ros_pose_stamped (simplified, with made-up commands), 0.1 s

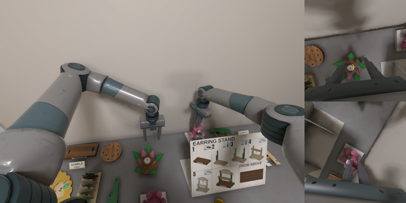R 756 -21 147, 0 0 -100, 63 78 0, 19. L 536 208 152, 0 0 -100, 52 -86 0, 69. Base. Camera 137 36 750, 74 32 -60, 39 -92 0
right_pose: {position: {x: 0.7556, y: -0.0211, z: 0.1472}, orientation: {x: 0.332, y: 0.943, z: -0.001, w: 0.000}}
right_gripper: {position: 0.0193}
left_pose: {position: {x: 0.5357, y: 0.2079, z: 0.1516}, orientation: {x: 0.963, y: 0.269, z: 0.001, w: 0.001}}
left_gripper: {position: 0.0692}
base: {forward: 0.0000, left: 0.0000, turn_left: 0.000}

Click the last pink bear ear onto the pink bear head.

right_pose: {position: {x: 0.7553, y: -0.0208, z: 0.1441}, orientation: {x: 0.332, y: 0.943, z: -0.002, w: 0.000}}
right_gripper: {position: 0.0003}
left_pose: {position: {x: 0.5359, y: 0.2077, z: 0.1514}, orientation: {x: 0.963, y: 0.269, z: 0.001, w: 0.001}}
base: {forward: 0.0000, left: -0.0001, turn_left: 0.000}
